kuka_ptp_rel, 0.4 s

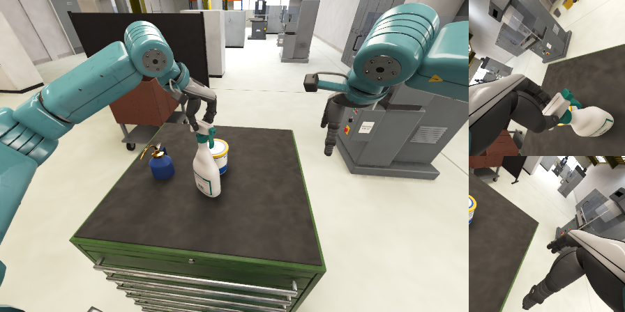R joints 110 22 -91 93 -108 83 -108, 526 -57 289, 0 0 -100, 100 0 0, 96, tips 15 -12 123, 21 106 124, 4 106 125. L joints 83 53 -58 105 68 -85 19, 515 260 269, 7 16 -99, -91 42 0, 18, tips 16 -28 124, 22 -61 125, 4 -62 126. Torso joints 479. Camera 106 28 527, 74 25 -63, 32 -95 0

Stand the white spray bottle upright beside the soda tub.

R: PTP_REL {A1 -0.01, A2 -0.05, A3 -0.01, A4 -0.08, A5 0.00, A6 -0.01, A7 -0.03}
L: PTP_REL {A1 -0.93, A2 -0.04, A3 -0.31, A4 0.19, A5 -0.78, A6 0.85, A7 0.26}
L: GRIP(3.7)
